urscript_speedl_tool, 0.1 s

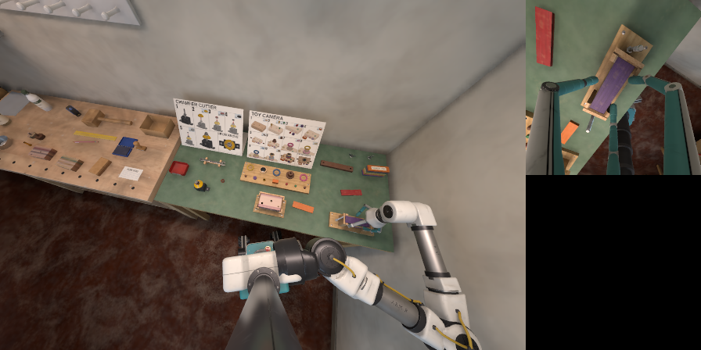R 478 918 146, 0 100 2, -21 2 -98, 66, tips 0 -40 200, 34 20 199, -34 20 199. Base. Head -8 66. Camera 1861, -1 91 41, 100 1 0

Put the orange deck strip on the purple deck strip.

speedl(in_tool([0.003, 0.001, -0.008, 0.00, 0.00, 0.00]), a=5)
rq_move(151)
set_thumb([0.000, 0.000, 0.000])
set_index([-0.006, -0.006, 0.010])
set_middle([0.000, 0.000, 0.000])
set_base([0.000, 0.000, 0.00])
set_head([0.00, 0.00])
